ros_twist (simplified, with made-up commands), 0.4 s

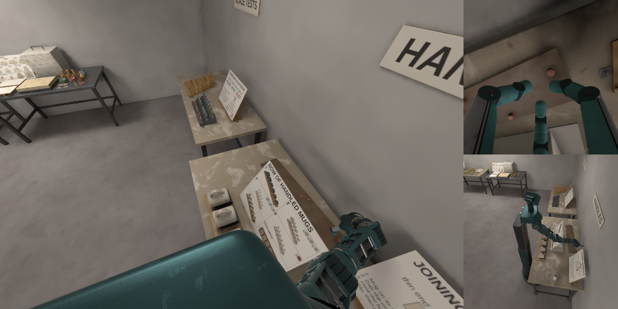R 617 127 74, 2 4 -100, -76 -64 -5, 30, tips 0 -24 152, 20 12 153, -20 12 153. Base. Head 70 48. Camera 57 74 893, 23 63 -74, 94 -34 0

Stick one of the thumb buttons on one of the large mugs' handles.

twist: {linear: {x: 0.000, y: -0.006, z: -0.011}, angular: {x: 0.01, y: 0.01, z: -0.02}}
gripper: {position: 0.031}
thumb: {thumb_x: 0.000, thumb_y: 0.003, thumb_z: 0.000}
index: {index_x: 0.000, index_y: 0.000, index_z: 0.000}
middle: {middle_x: 0.000, middle_y: 0.000, middle_z: 0.000}
cmd_vel: {linear: {x: 0.000, y: 0.000}, angular: {z: 0.000}}
head: {pan: 0.00, tilt: 0.00}
